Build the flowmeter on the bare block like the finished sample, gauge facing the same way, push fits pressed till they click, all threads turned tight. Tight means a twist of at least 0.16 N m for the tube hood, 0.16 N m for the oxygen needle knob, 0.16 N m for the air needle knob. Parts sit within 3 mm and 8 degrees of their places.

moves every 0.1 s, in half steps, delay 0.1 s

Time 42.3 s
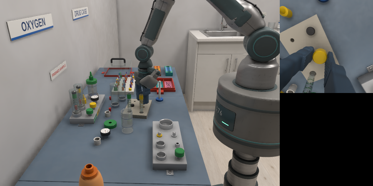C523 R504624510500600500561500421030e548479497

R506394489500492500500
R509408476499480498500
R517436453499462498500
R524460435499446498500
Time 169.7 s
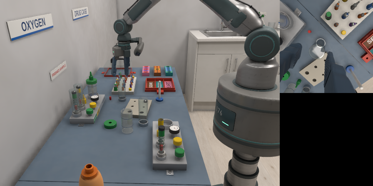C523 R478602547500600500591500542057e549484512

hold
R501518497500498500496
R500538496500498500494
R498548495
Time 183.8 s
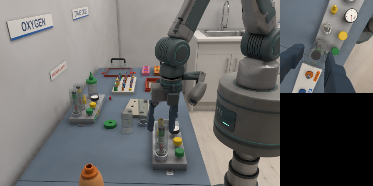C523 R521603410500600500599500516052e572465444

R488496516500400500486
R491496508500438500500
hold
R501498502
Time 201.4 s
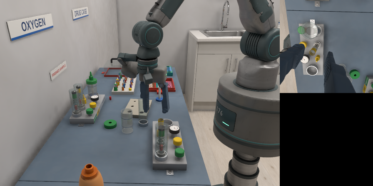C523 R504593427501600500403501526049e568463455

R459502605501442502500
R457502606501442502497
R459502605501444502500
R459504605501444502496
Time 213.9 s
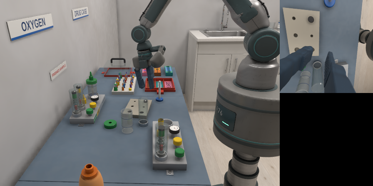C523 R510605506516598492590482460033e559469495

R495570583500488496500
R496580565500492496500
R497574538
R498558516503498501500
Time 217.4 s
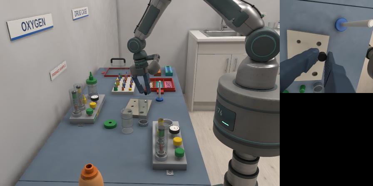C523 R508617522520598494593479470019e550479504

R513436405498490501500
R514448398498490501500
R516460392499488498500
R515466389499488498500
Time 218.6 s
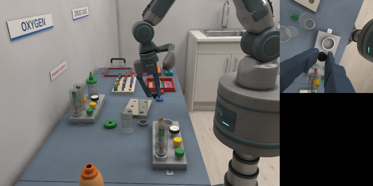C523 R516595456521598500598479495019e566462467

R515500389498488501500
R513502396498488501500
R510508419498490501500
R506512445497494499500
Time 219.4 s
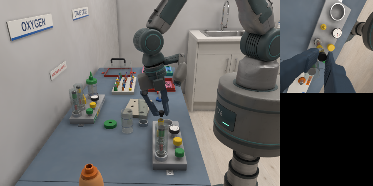C523 R519596425522598502597478507019e566465452

hold
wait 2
R502498504
hold
hold
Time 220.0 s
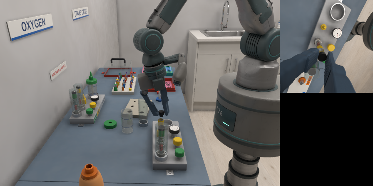C523 R519597425522598502597478507019e566466452

R501498502
hold
R501500502
R501504502
R501508502
R501510502
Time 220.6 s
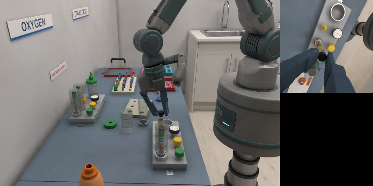C523 R519597425522598502597478507019e565466452

R501510502
R501510502
R501510502
R501508502
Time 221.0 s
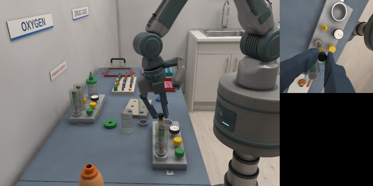C523 R519600425522598502597478507019e564467451

R503508501
R503508503
R503506501
hold
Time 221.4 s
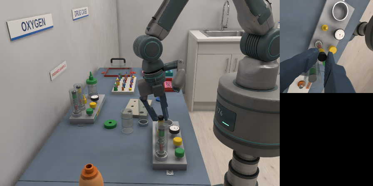C523 R519602425522598502597478507019e563468451

hold
R501500502
R501500502500500500511
hold
R501498502
hold
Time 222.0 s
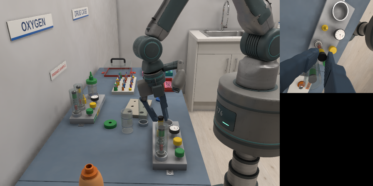C523 R519602425522598502597478507023e562468451

hold
hold
R503496501
R505496502
R507496501
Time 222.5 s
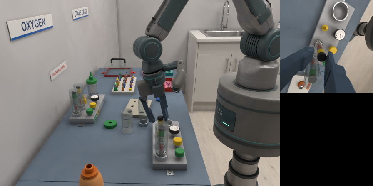C523 R519602426522598502597478507030e562468451

hold
R503496501
hold
hold
R500474504
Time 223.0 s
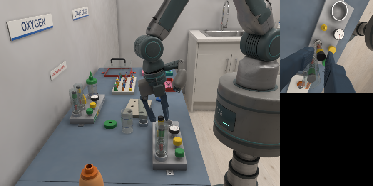C523 R519602426522598502597478507030e563468451

R499454512501498502503
R496452535500492504503
R490468561499486507511
R481480587498480510500
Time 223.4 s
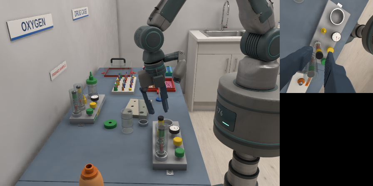C523 R518594430520598502597480511037e567464454

R476490600499476512509
R477498606499476512500
R475500607499476512506
R476504609499476512500
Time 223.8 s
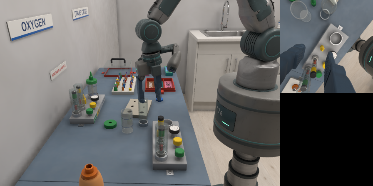C523 R513593451511599503596488527054e570460463

R477510606497474512500
R477518602497476512500
R479524592499478512500
R487532565499484507500
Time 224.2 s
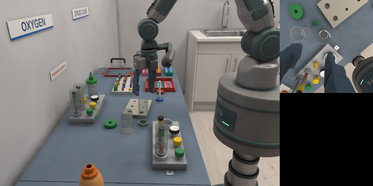C523 R508596472503600501590497543056e569460474

R493534538500492504500
R498522516
R500506504501498502500
hold
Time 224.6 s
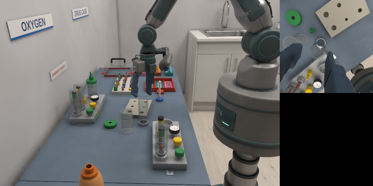C523 R506602480500600500587500548056e565462479

hold
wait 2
R503498497
hold
hold
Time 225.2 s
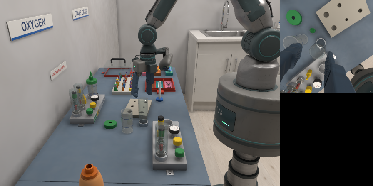C523 R506602480500600500587500549056e565462478

hold
R503518497500500500497
R503540497500502500495
R500548496
R498538496
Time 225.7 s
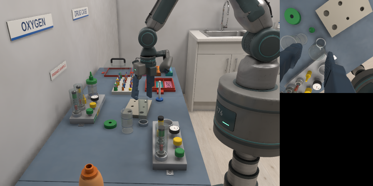C523 R506606479500600500587500549055e562464478

R498520496501500502495
R499506498
hold
hold
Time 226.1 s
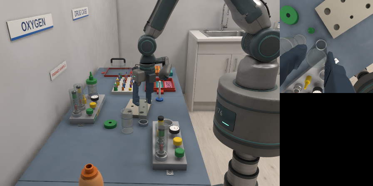C523 R505612479500600500588500548046e558467478

R502496499500498500492
hold
R502498499500500500500
R502498499
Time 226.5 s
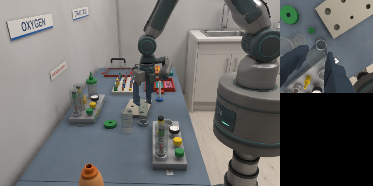C523 R505612479500600500587500549042e558467478

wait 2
R502466499
R503434497
R506406489500498500500
R508398479500496500500
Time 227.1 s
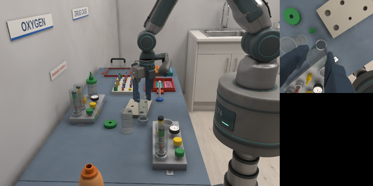C523 R505605479500600500587500549042e562464478

R509398466500492500500
R512404453500488500500
R518414437500486500500
R523424427500484500500
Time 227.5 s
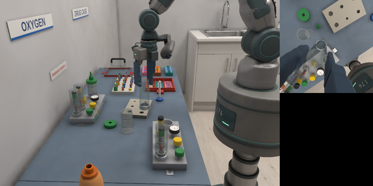C523 R507585472500600501585500553042e577455475

R527438416499480498500
R529450407497478499500
R528464400497478499500
R530474399498476501500
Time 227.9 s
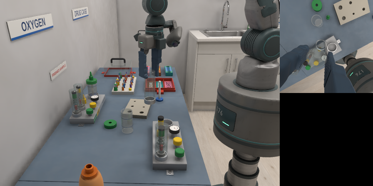C523 R512572455500600501576500564042e588451470

R530486404500478500500
R527494412497480499500
R519504435497484499500
R513512459497490499500
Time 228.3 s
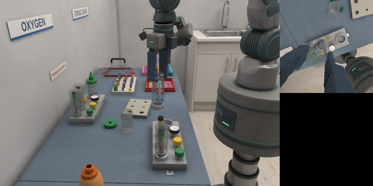C523 R518568435499600501565500576042e591451465

R507512482
hold
hold
hold
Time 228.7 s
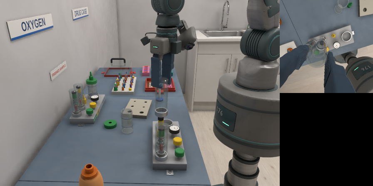C523 R519570429500600500562500579042e590451463

hold
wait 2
R502496504
hold
R501498502
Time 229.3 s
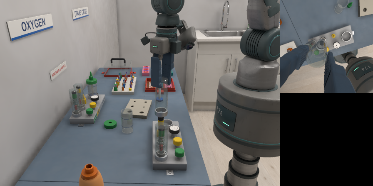C523 R519570429500600500562500578042e590451463

hold
R501500502
R503510501
R503524501
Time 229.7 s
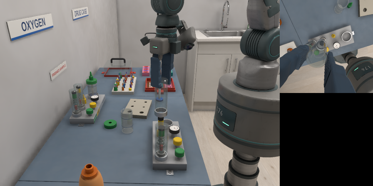C523 R519571429500600500562500578042e590451463

R503536501
R501542502
R503550501
R503556501
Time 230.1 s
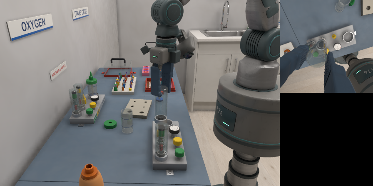C523 R519579429500600500562500578042e586453461

R503560501
R503560501
R503554501
R503544501
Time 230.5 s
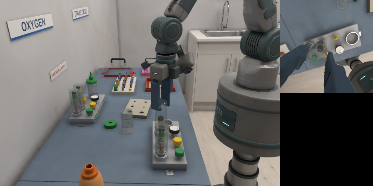C523 R519592429500600500562500578042e578457457

R503524501
R501506502
hold
hold
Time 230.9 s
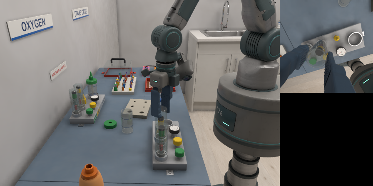C523 R519597429500600500562500578042e575459455

R503498501
R503502501
R503508501
R501510502
R502508504
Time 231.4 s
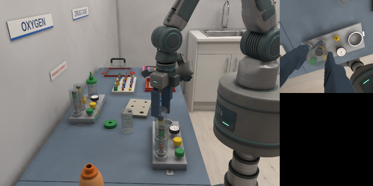C523 R519598429500600500562500578042e574460455

R502508504
R503508501
R503510501
R503510501
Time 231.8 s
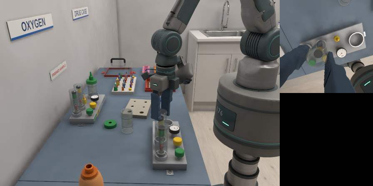C523 R519600429500600500562500578042e572461454

R501510502
R501508502
R501504502
hold
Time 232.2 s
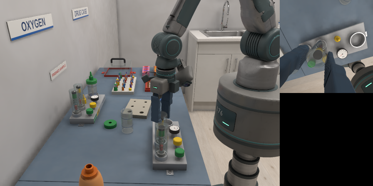C523 R520603429500600500562500579042e571462454

hold
R507502495500538500500
R510498489500578500500
R510498483500604500500
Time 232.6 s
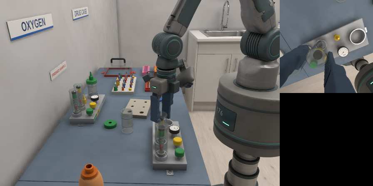C523 R520603428500600500575500566042e571462453

R507498482500612500500
R502498480500614500500
R497498479498614501500
R494498481498616501500
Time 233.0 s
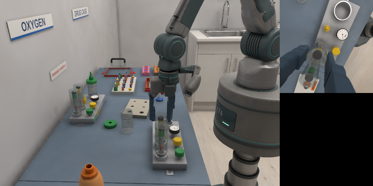C523 R521603425500600501600500493042e572462451

R488498483498616501500
R485498487498616501500
R483498490499616503500
R480498494499614503500
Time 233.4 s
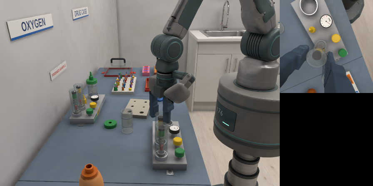C523 R519603421501600501561500421042e570463449

R480498498501614502500
R477498503501616502500
R479498507501616502500
R481498512502614504500
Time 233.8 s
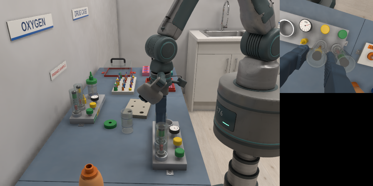C523 R515603420501600499482500402042e568465449

R483498516503614503500
R487498521503616501500
R491498524503616501500
R495498524502614499500
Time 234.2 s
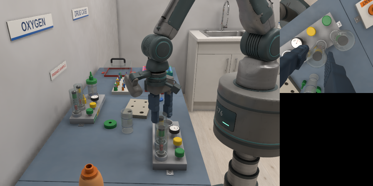C523 R511603423500600499415500448042e567465450

R500498524502614499500
R504498524502614499500
R509498525502612499500
R513498520502608499500
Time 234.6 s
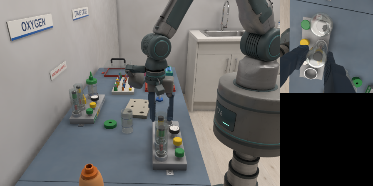C523 R511603427500600499404500527042e566465452

R514498518502594499500
R511498510502558499500
R507498506502522499500
hold
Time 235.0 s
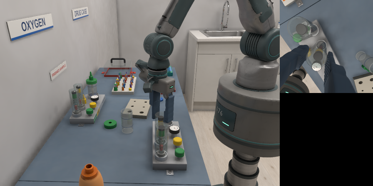C523 R513603429499600499433500574042e568464454

hold
R501498502502498499510
R500498500502492499500
R491498495500454500500
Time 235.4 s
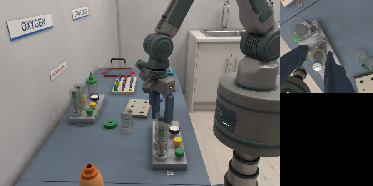C523 R513603429500600500433500574042e567464454

R486498489500414500500
R488498483500390500500
R493498479500382500500
R501496478500380500500
